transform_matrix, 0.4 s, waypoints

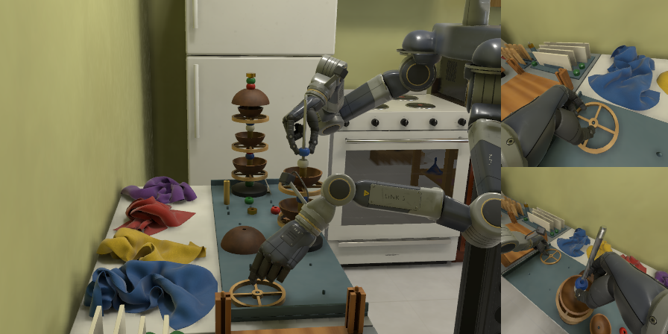R 468 52 263, -8 41 -91, 98 21 0, 11, tips 15 29 124, 15 67 125, 7 45 63, -10 43 56, -22 42 51. L 605 330 65, 30 -30 -90, -71 -70 0, 22, tips 15 -21 124, 15 -73 125, 6 -44 74, -10 -40 66, -22 -39 60. Base. Camera 747 1347 601, -11 -95 -28, -99 11 1
right matrix: -0.192 0.978 -0.085 0.468 0.886 0.210 0.413 0.052 0.421 0.004 -0.907 0.263; gripper: 0.011; thumb: 0.015 0.029 0.124; index: 0.015 0.067 0.125; middle: 0.007 0.045 0.063; ring: -0.010 0.043 0.056; little: -0.022 0.042 0.051
left matrix: 0.636 -0.711 0.300 0.605 -0.643 -0.703 -0.305 0.330 0.428 0.001 -0.904 0.065; gripper: 0.022; thumb: 0.015 -0.021 0.124; index: 0.015 -0.073 0.125; middle: 0.006 -0.044 0.074; ring: -0.010 -0.040 0.066; little: -0.022 -0.039 0.060
base: 0.000 0.000 0.000

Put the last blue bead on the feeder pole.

right matrix: -0.192 0.978 -0.085 0.467 0.887 0.210 0.411 0.052 0.420 0.004 -0.907 0.253; gripper: 0.014; thumb: 0.015 0.027 0.124; index: 0.014 0.069 0.125; little: -0.021 0.042 0.051
left matrix: 0.636 -0.711 0.300 0.605 -0.643 -0.703 -0.304 0.330 0.427 0.001 -0.904 0.065; middle: 0.006 -0.043 0.074; little: -0.021 -0.039 0.059
